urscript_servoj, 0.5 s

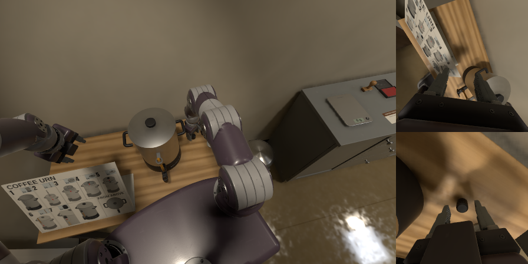R joints 11 85 16 56 0 23 -35, 501 -272 35, 0 0 -100, 40 -92 0, 59. L joints 1 -9 41 105 1 25 -141, 429 193 427, 31 0 -95, 62 -76 20, 59. Torso joints 840. Base. Camera 3 -33 980, 45 -25 -86, -48 -88 0
servoj([0.1875, 1.4785, 0.2767, 0.9774, 0.0048, 0.4096, -0.6026]) # right
rq_move(95) # right
servoj([0.0172, -0.1573, 0.7187, 1.8359, 0.0180, 0.4303, -2.4637]) # left
rq_move(95) # left
set_torso([0.840])
set_base([0.000, 0.000, 0.0000])

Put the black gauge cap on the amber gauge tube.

servoj([0.1871, 1.5493, 0.2572, 0.9162, 0.0047, 0.4153, -0.6021]) # right
set_base([0.000, 0.000, 0.0004])
